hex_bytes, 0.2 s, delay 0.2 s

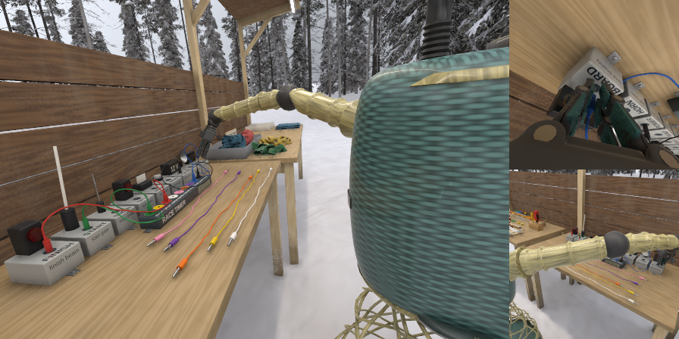R -333 266 1428, -45 88 -15, 30 -1 -95, 12. Base. Camera 368, -2 26 97, 100 9 0

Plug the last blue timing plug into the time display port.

8298028507F397E803F19800800800
